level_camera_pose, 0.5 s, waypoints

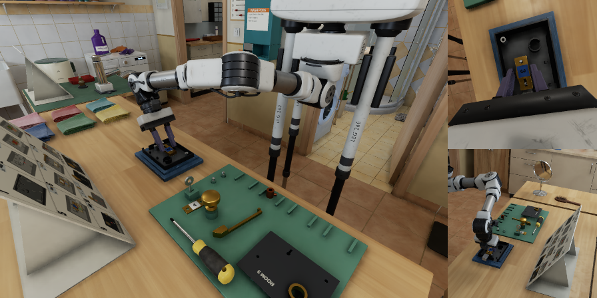R -196 392 659, 34 87 -35, -72 0 -69, 34. Base. Camera 435, 0 52 85, 100 1 0
R451598415534587465428500431034 B500500500

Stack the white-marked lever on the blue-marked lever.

R452583410521591464412501452038
